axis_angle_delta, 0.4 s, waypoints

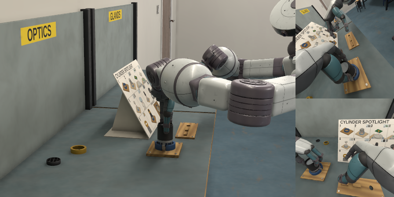R 623 52 143, 0 54 -84, 100 0 1, 48, tips 21 11 153, 21 104 155, 8 55 93. L 623 252 98, 1 1 -100, -28 96 1, 52, tips 24 -20 153, 34 -92 154, 9 -93 154. Base. Camera 149 1928 600, 30 -93 -22, -95 -31 1

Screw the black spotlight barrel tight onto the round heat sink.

right position: 0.1 0.0 0.1; rotation: 0.06 0.61 0.79 0.4; gripper: 4.8; thumb: 0.0 0.0 0.0; index: 0.0 0.0 0.0; middle: 0.0 0.0 0.0
left position: 0.1 0.0 0.1; rotation: 0.00 0.02 -1.00 27.8; gripper: 3.4; thumb: -0.6 -1.1 -0.1; index: 0.0 0.4 0.0; middle: 0.0 0.5 -0.1
base: 0.1 -0.1 0.0
